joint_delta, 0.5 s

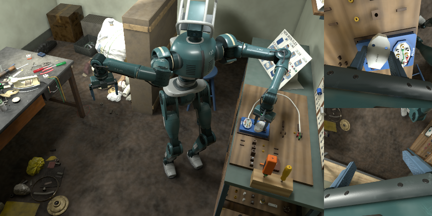R joints 113 13 70 107 64 97 55, 164 -571 345, 0 0 -100, 0 100 0, 110. L joints 96 48 -112 99 -89 72 -13, 469 243 105, 0 0 -100, -89 -45 0, 49. Torso joints 431. Base. Camera 1252 -659 1253, -68 25 -69, 35 94 0

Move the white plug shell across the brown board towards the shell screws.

R499500501501501499500500 L469279531326537503713491 T501 B500500500
